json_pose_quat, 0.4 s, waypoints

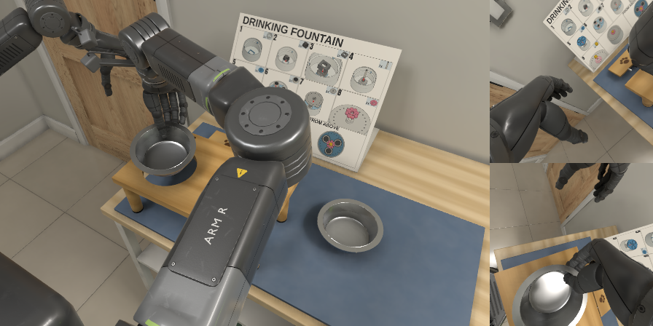R 484 129 178, -24 -21 -95, 72 62 -32, 0, tips 15 37 124, 23 49 125, 4 50 123, -11 43 119, -27 50 108. L 560 294 201, 0 0 -100, -97 26 0, 85, tips 15 3 125, 21 -97 126, 4 -96 126, -13 -97 121, -28 -96 106. Base. Camera 64 -334 681, 59 37 -71, 51 -86 -2
{"right": {"position": [0.484, 0.129, 0.178], "rotation": [0.066, -0.414, -0.896, 0.146], "gripper": 0.000, "thumb": [0.015, 0.037, 0.124], "index": [0.023, 0.049, 0.125], "middle": [0.004, 0.050, 0.123], "ring": [-0.011, 0.043, 0.119], "little": [-0.027, 0.050, 0.108]}, "left": {"position": [0.560, 0.294, 0.201], "rotation": [0.001, 0.608, -0.794, 0.002], "gripper": 0.085, "thumb": [0.015, 0.003, 0.125], "index": [0.021, -0.097, 0.126], "middle": [0.004, -0.096, 0.126], "ring": [-0.013, -0.097, 0.121], "little": [-0.028, -0.096, 0.106]}, "base": [0.000, 0.000, 0.000]}

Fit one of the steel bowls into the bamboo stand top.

{"right": {"position": [0.486, 0.128, 0.141], "rotation": [0.066, -0.418, -0.895, 0.143], "thumb": [0.020, 0.061, 0.113], "index": [0.020, 0.038, 0.120], "middle": [0.005, 0.042, 0.118], "little": [-0.027, 0.049, 0.108]}, "left": {"position": [0.561, 0.294, 0.201], "ring": [-0.013, -0.098, 0.121], "little": [-0.028, -0.098, 0.106]}}
